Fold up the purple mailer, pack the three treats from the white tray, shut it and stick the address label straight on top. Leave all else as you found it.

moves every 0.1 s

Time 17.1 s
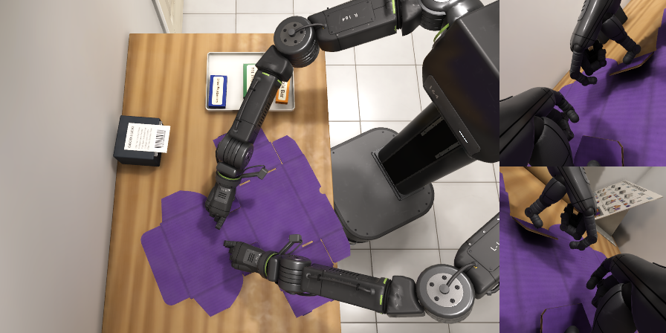C575 R483759288492598481465479409032t513508591i513568591m505537562r492534556l482533550e529700381 L495758265480598507593521469033t513492591i513431591m505463563r492466556l482467550e590686243

R500512499500507500500t499500499 L500511501500493500500t499499499
R501506500t499500499 L501505500
Rt499500499
Lt500499499
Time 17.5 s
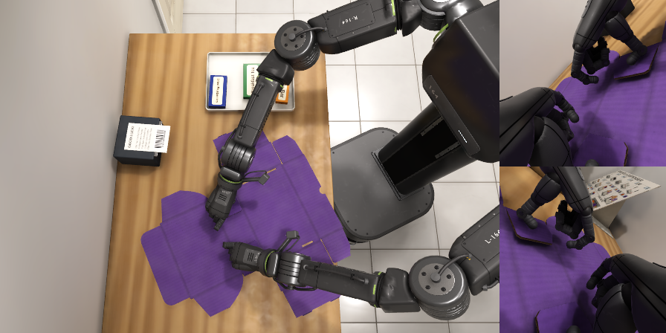C575 R483762288491598481459479411031t512509591i513568591m505537562r492534556l482533550e530701380 L494761265480598506595521475031t512491591i513431591m505463563r492466556l482467550e587684245

Rt500500499 L501500501
hold
hold
hold
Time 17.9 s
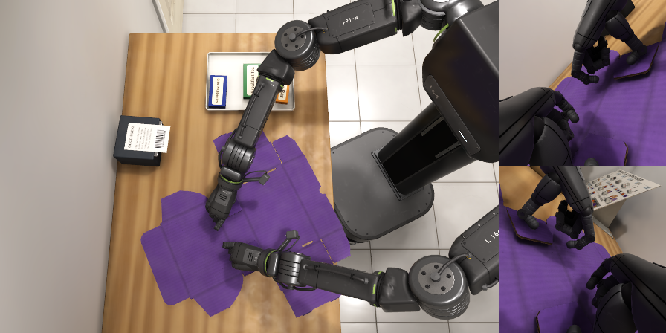C575 R483762288491598482459479411030t512510591i513568591m505537562r492534556l482533550e530701380 L494761265480598506595521475030t512490591i513431591m505463563r492466556l482467550e587684245

R503479504t501500500 L504487501499501500500t500502501i499497502
R507459508 L506475501499503499500t503509508i500492509
R518447515500504501500 L509464501499505499500t501515513i499487514e506475488
R532453521500507500500 L511461502499506498500t499517511i500490511
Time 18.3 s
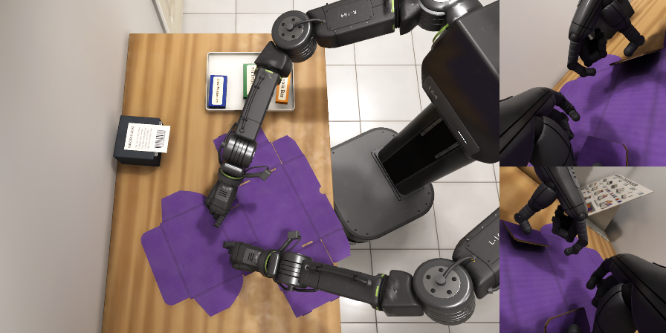C575 R484753290491598482459480411030t513510591i513568591m505537562r492534556l482533550e528697385 L495756265481598506594520473042t514497598i512422601m505463563r492466556l482467550e588679243

R547470525500512500500 L514463504499508497500t498509506
R556487527500515500500 L517469507499510497500t500502502i501498501
R561499528500517500500 L519477510498513496500t501499501
R562503528499517500500 L521485513497517495500
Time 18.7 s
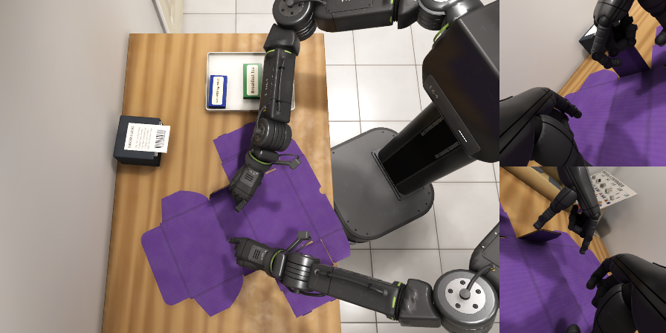C575 R498746297488598483448480417030t513510591i513568591m505537562r492534556l482533550e529698399 L499746266484599506592517465055t512507604i513416605m505463563r492466556l482467550e592673238

R563504528499517500500e513521522 L523491515496519494500t500499500
R563504528499518500500 L525495517496521493500
R564506528500518500500 L525498518496521493500
R562509527500517500500 L524501518496521493500
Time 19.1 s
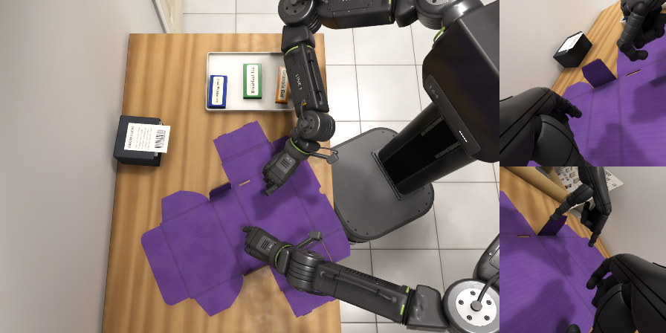C575 R518747306485598485433478429030t513510591i513568591m505537562r492534556l482533550e534706406 L506743270492600504583509445054t513506605i513415605m505463563r492466556l482467550e595674236

R556517524501514499500e515526501 L523509516496519494500
R548525521501510499500e513521500 L520518514497515495500
R539534517e512518501 L514534510498510497500
R531537513e512517502 L508546506
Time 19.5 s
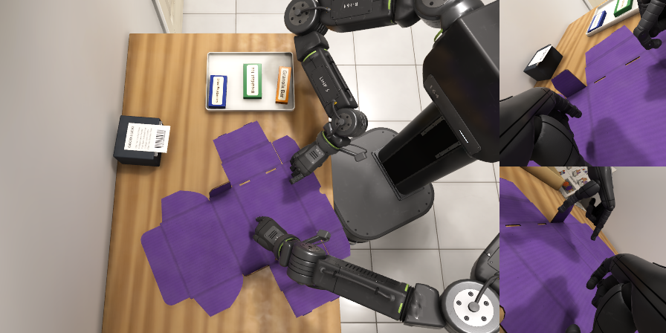C575 R537754314483598487422479441030t513510591i513568591m505537562r492534556l482533550e538713406 L514748276499600501570501428054t513506604i513415605m505463563r492466556l482467550e595678236

R521529508 L504544503
R511516504500500500500 L502533502
L502522501
R502501501 L501516501
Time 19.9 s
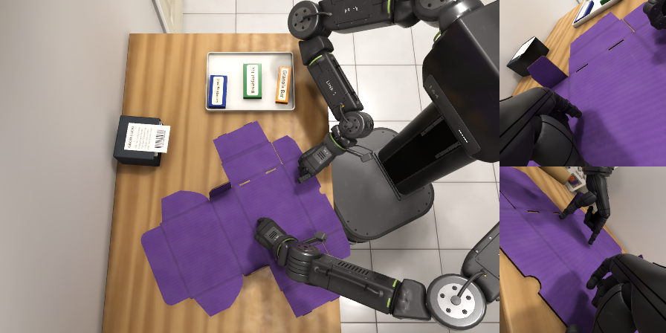C575 R542761316483598487422479441030t513510591i513568591m505537562r492534556l482533550e541717407 L515761276500600500569501427054t513506604i513415605m505463563r492466556l482467550e594686238

L501510501500500500500e496506505
hold
hold
hold
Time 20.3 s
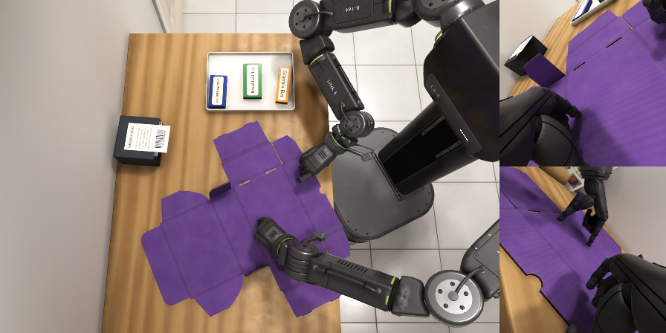C575 R542761317483598487422479441030t513510591i513568591m505537562r492534556l482533550e541717407 L515762277500600500569500427055t512507604i512416605m505463563r492466556l482467550e593686239

hold
L502506499t500498501
hold
Lt500497501
R499500499
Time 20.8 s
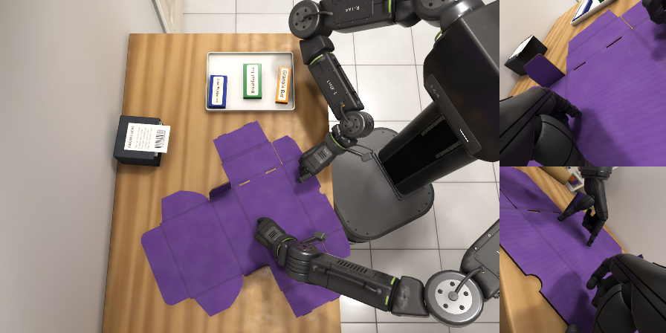C575 R542761317483598487422479441030t513510591i513568591m505537562r492534556l482533550e541717407 L515762277500600500569500427055t513507604i513416605m505463563r492466556l482467550e593686239

hold
hold
Lt500493502i500506502m500500499r500500499l500500499
Lt500488502i500511502m500500497r500500497l500500498
Lt500485503i500514503l501500498
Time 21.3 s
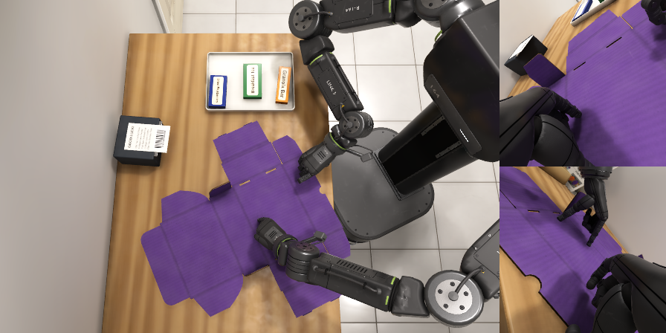C575 R542761316483598487422479441030t513510591i513568591m505537562r492534556l482533550e541717407 L515762277500600500569500427054t512506605i513416605m505463562r492466555l482467549e593686239

Lm500500497l501500498
R500503499 Lt500488502i500511502m500500497r500500498l501499498
R499508499 Lt501488502i501511502r500500498
R497510499 Lt501487502i501512502m500500497r500500498l500500498
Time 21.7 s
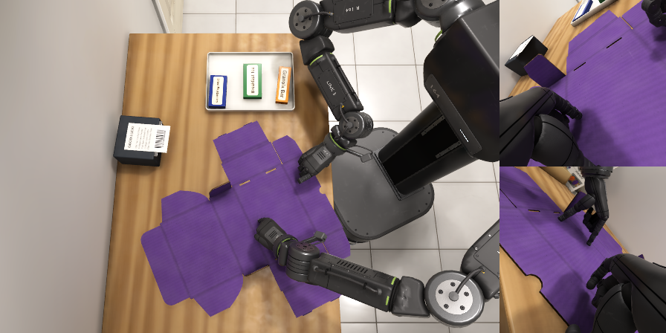C575 R542762316483598487422479441030t513510591i513568591m505537562r492534556l482533550e541717407 L515762277499600500569501427052t512505605i512418606m505463558r492466552l483466547e593686239

R495508498 Lr500500498l500500498
R493505497 Lt500487502i500511502m500500498r500500498
R493502497 Lt500488502i500510502m500500498r500500498l500500498
R494501497 Lt500489502i500509502m500500498r500499498
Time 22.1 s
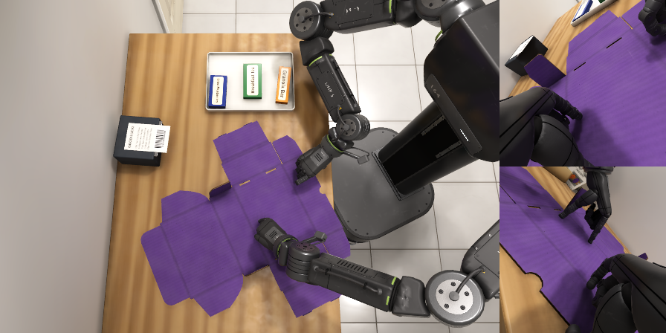C575 R540764316483598488422479441030t513510591i513568591m505537562r492534556l482533550e541717407 L515762277499600500569501427051t512505605i512419606m505463555r492466550l482466545e593686239

R496500498 Lm500500498l500499498
R497498499 Lt501490502i501507501m500499498r500499498
R497497499
R497495499t499502500
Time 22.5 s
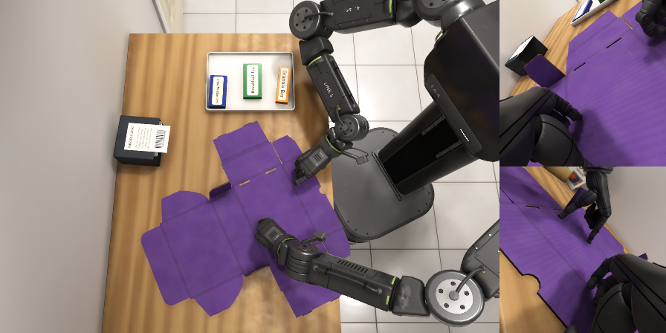C575 R539764315483598488422479441032t514508591i513568591m505537562r492534556l482533550e541717407 L515762277499600500569501427052t512505605i512420606m505462553r492465547l482465543e593687239

R498493499 Lt501488502i501508501r500499499l500499500
R498492499 Lt501487502i501509501
R498491499500500500500t499503498 Lt501486502
R500495499t498504498
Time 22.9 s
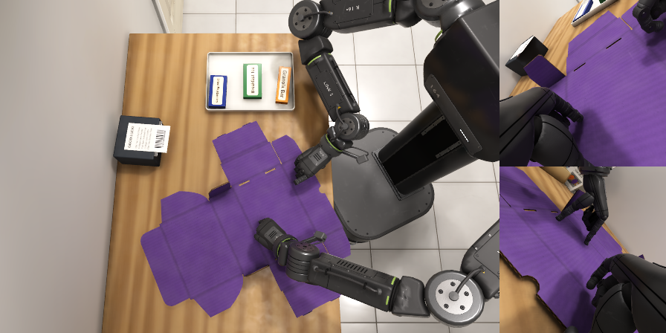C575 R539762315483598488422479441032t514508592i513568591m505537562r492534556l482533550e540716407 L515762277499600501569501427050t512505605i512422607m505462553r492464547l482465543e593686239

R503501501 Lt501488502i501506501
R507508502t499500500
R507510503t501498500e502502501 Lt500490502i500504501
R504509502 Lt500491502i500503501
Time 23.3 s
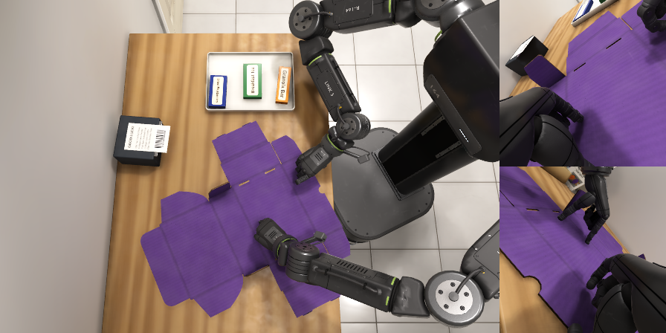C575 R540763316483598488422479441029t512511590i513568591m505537562r492534556l482533550e541717407 L514762277499600501569501427050t512504605i512423607m505462553r492464547l482465543e593686239

R499506500t501499500
R496504498 Lt501490502i501506501
R494502497 Lt501489502i501508501
Lt501488502
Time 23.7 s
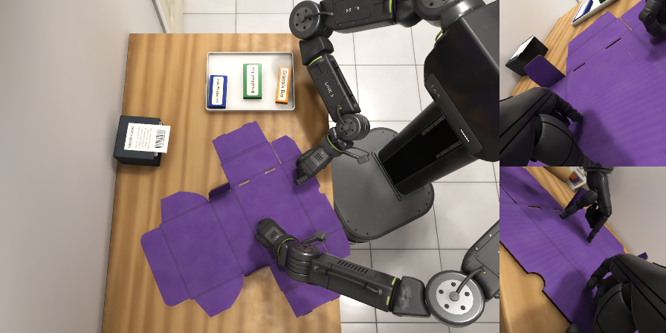C575 R540764316483598488422479441030t513510591i513568591m505537562r492534556l482533550e541717407 L515762277499600501569501427049t512503605i512422607m505462553r492464547l482465543e593686239

R496502498
hold
hold
R499500500497500504500
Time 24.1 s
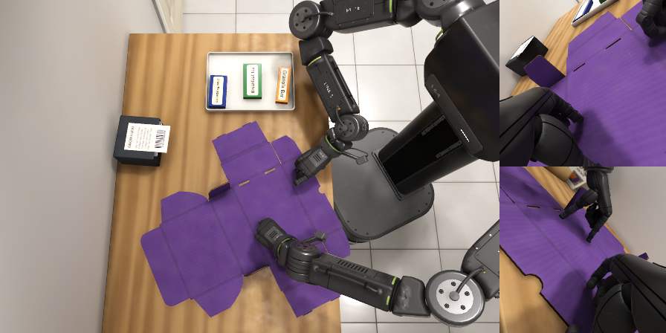C575 R539764315484598488422480441030t513510591i513568591m505537562r492534556l482533550e541717406 L515762277499600501569501427048t512503605i512423607m505462553r492464547l482465543e593686239

R500497501495500507500
R501496501493500510500
R501494501491500511500
R501493500490500512500
